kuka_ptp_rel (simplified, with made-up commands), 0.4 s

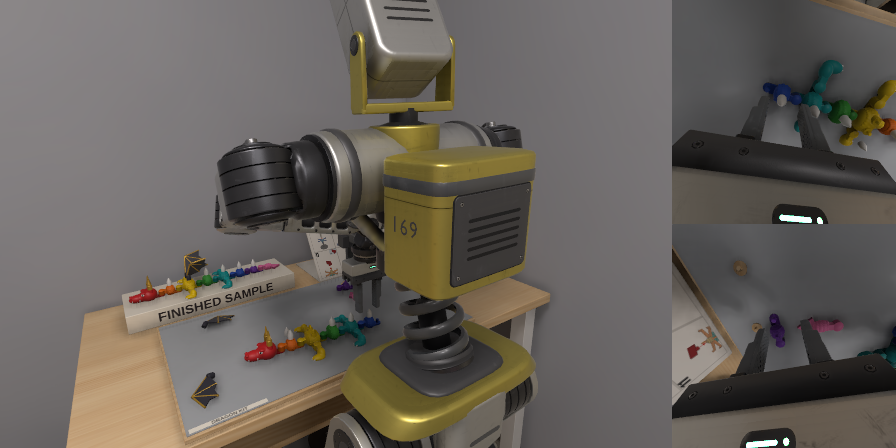R joints 77 38 -99 87 -100 72 -35, 475 -187 78, 0 0 -100, -100 7 0, 43. L joints 72 -5 -104 93 -109 80 -78, 287 -100 71, 0 1 -100, 1 100 1, 38. Torso joints 432. Base. Camera -405 377 516, 83 -48 -27, -51 -86 -4

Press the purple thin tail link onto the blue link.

R: PTP_REL {A1 -0.89, A2 -8.00, A3 0.65, A4 -7.70, A5 0.39, A6 0.23, A7 0.29}
L: PTP_REL {A1 5.55, A2 14.26, A3 -0.61, A4 11.55, A5 2.13, A6 -1.79, A7 -18.26}
